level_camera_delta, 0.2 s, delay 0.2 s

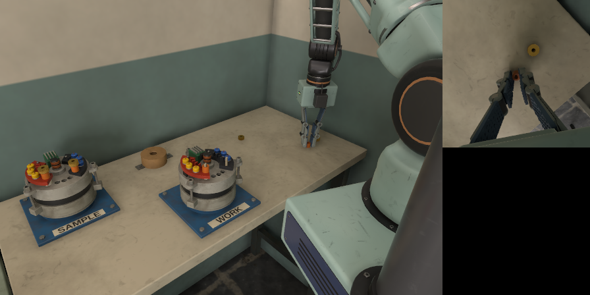R 267 488 854, 0 100 0, 100 0 4, 13. Base. Camera 513, 0 52 86, 100 0 0

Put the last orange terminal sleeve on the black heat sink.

R486476487500500500487 B500500500
